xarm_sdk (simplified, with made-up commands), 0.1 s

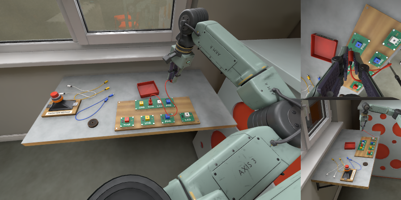R 638 -322 173, 16 5 -99, -98 -14 -17, 11. Camera 230 -31 528, 64 -27 -72, -39 -92 0
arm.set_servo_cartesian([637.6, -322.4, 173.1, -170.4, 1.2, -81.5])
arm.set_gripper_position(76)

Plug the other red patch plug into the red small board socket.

arm.set_servo_cartesian([627.9, -260.8, 176.1, -173.5, 11.4, -79.8])
arm.set_gripper_position(0)
